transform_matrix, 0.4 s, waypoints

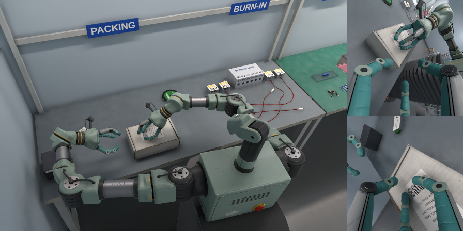R 464 282 896, -9 70 -70, 10 -70 -71, 36, tips 0 -26 147, 23 12 147, -22 13 147. L 403 421 961, 12 -90 -42, 5 -42 91, 60, tips 0 38 147, 33 -19 147, -33 -19 147. Base. Camera -418 410 2006, 64 -20 -74, -24 -97 5
right matrix: 0.991 0.096 -0.089 0.464 0.131 -0.698 0.704 0.282 0.006 -0.710 -0.705 0.896; gripper: 0.036; thumb: 0.000 -0.026 0.147; index: 0.023 0.012 0.147; middle: -0.022 0.013 0.147
left matrix: 0.991 0.051 0.125 0.403 0.135 -0.421 -0.897 0.421 0.007 0.905 -0.425 0.961; gripper: 0.060; thumb: 0.000 0.038 0.147; index: 0.033 -0.019 0.147; middle: -0.033 -0.019 0.147
base: 0.000 0.000 0.000

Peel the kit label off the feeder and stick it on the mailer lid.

right matrix: 0.991 0.092 -0.095 0.461 0.132 -0.700 0.701 0.237 -0.002 -0.708 -0.706 0.943; gripper: 0.068; thumb: 0.000 -0.038 0.147; index: 0.039 0.025 0.147; middle: -0.033 0.019 0.147
left matrix: 0.991 0.052 0.125 0.404 0.135 -0.421 -0.897 0.422 0.006 0.906 -0.424 0.961; thumb: 0.000 0.038 0.146; middle: -0.032 -0.019 0.147
